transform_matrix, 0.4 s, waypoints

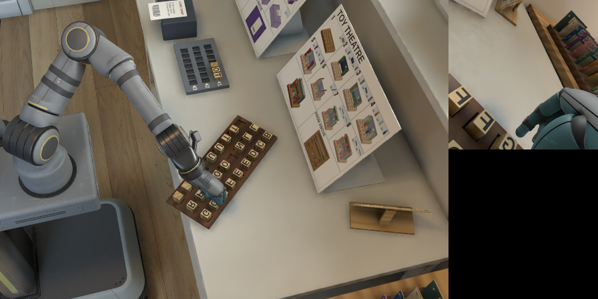R 460 -188 48, 0 0 -100, 66 -75 0, 14, tips 12 21 104, 13 58 105, 5 37 62. Base. Camera 290 -796 1255, 16 52 -84, 97 -26 3
matrix: 0.752 0.659 0.003 0.460 0.659 -0.752 0.004 -0.188 0.005 -0.001 -1.000 0.048; gripper: 0.014; thumb: 0.012 0.021 0.104; index: 0.013 0.058 0.105; middle: 0.005 0.037 0.062
base: 0.000 0.000 0.000

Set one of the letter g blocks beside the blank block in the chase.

matrix: 0.753 0.658 0.003 0.463 0.658 -0.753 0.003 -0.192 0.004 0.000 -1.000 0.042; gripper: 0.017; thumb: 0.013 0.020 0.104; index: 0.013 0.060 0.105; middle: 0.006 0.036 0.062
